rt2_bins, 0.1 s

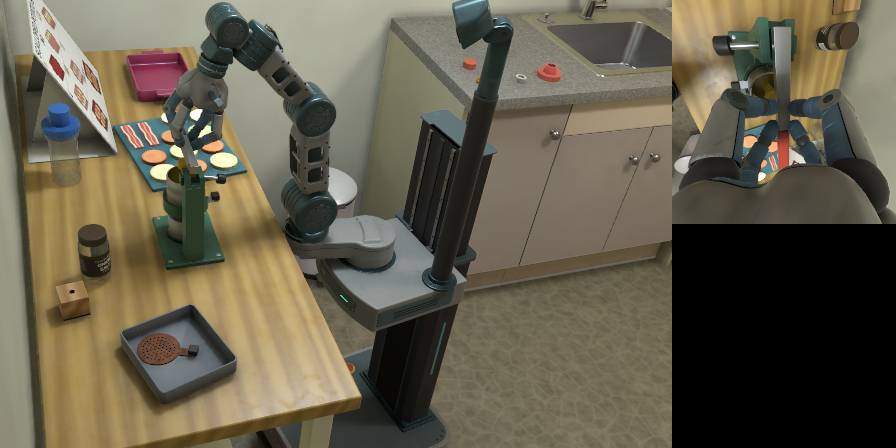R 520 -81 1321, 32 -4 -95, 54 -81 21, 23, tips 0 -22 154, 20 0 154, 0 20 154, -21 0 154. Base. Camera 1007 1230 2173, -45 -66 -60, -86 49 11

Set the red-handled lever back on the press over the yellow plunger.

0 128 128 126 128 131 128 242 128 128 128 128 128 128 128 128 128 128 128 128 128 128 128
